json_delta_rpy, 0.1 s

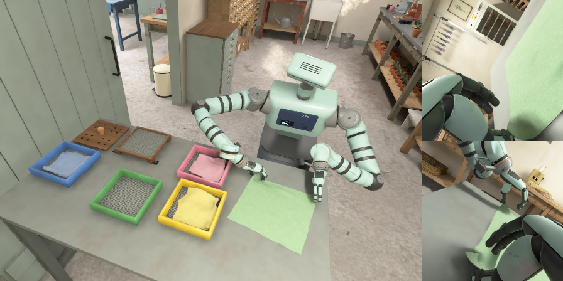R 483 -118 27, -24 24 -94, 11 97 22, 35, tips 13 15 104, 18 63 105, 3 62 105. L 519 140 32, 40 21 -89, -92 6 -39, 36, tips 13 -15 104, 18 -64 105, 3 -63 105. Base. Camera 1296 -103 858, -74 -23 -63, -33 94 4

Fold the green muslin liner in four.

{"right": {"position": {"x": 0.3, "y": 0.0, "z": 0.5}, "grip": 0.45}, "left": {"position": {"x": 0.4, "y": 0.5, "z": 0.4}, "thumb": {"thumb_x": 0.1, "thumb_y": -1.5, "thumb_z": 0.5}}}
